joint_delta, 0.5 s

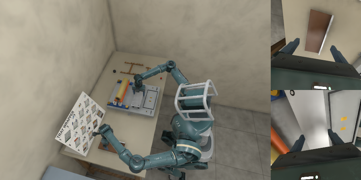R joints 106 53 -105 96 -80 87 132, 482 -278 91, 0 0 -100, -100 0 0, 80. L joints 99 31 -96 66 -82 91 -145, 582 219 105, 0 -1 -100, 1 -100 1, 106. Torso joints 287. Base. Camera 210 626 1334, 20 -59 -78, -96 -26 -5

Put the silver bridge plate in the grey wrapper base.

R513498480501507489499497 L501500500500500501500500
